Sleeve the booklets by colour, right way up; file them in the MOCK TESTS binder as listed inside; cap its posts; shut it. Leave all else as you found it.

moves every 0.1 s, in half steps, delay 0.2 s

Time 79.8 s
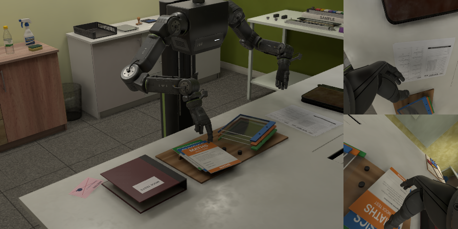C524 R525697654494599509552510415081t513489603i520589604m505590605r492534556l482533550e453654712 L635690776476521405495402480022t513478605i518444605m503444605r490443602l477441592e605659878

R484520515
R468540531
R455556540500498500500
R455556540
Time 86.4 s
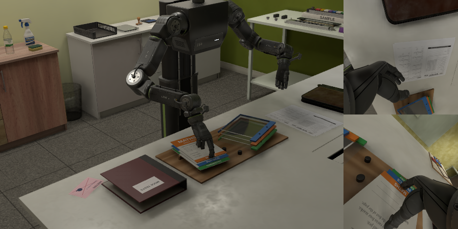C524 R526713651494599508553510416081t513489603i520589604m505589605r492534556l482533550e458660714 L635690777476521405495402480022t513478605i518444605m503444605r490443602l477441592e605659878

R504454493
R504424493m500501500
R501410496
R500432500
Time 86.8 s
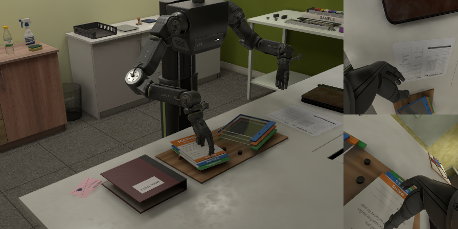C524 R526708651494599508553510416081t513489603i520589604m505588606r492534556l482533550e457659713 L635690776476521405495402480022t513478605i518444605m503444605r490443602l477441592e605659878

R499464502
hold
hold
R499498502
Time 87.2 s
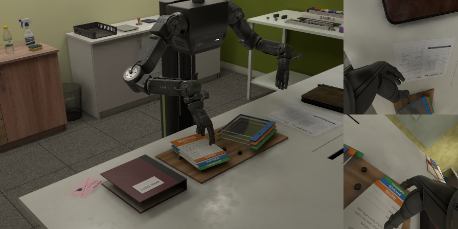C524 R527697651494599509553510416081t513489603i520589604m505590606r492534556l482533550e456655710 L635690776476521405495402480022t513478605i518444605m503444605r490443602l477441592e605659878

R499498502498500499500t500503501i500494501m500497500 L497498497503502500500t500501500i500499500m500499500r500499500l500499500
R502494504487494499500t500508501i500489501m500492499 L490494484513506501500
R503492505473488500500t500512501i500486500m500489499 L481488467524512500500e569478467
R505488507463484503500t500512500i500488500m500489500 L473484452534516498500e597462449
R505488507460482503500t500511500i500488500m500488500 L471484445540518497500e606458430
